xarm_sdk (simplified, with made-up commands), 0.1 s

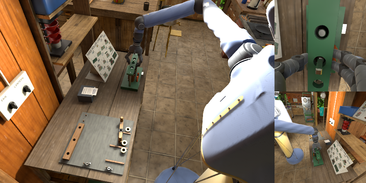R 735 -601 183, 7 6 -100, -99 -14 -8, 45, tips 0 -35 176, 15 33 178, -15 33 178. Base. Camera 396 560 1116, 16 -67 -73, -95 -31 7
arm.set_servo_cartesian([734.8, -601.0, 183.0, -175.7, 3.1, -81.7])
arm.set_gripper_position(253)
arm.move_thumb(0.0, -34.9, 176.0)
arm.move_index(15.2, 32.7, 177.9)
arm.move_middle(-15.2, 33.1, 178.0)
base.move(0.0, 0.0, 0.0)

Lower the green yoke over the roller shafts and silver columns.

arm.set_servo_cartesian([733.8, -601.4, 180.1, -175.5, 3.2, -81.8])
arm.set_gripper_position(0)
arm.move_thumb(0.0, -7.5, 166.8)
arm.move_index(15.2, 11.1, 171.7)
arm.move_middle(-15.2, 11.2, 171.6)
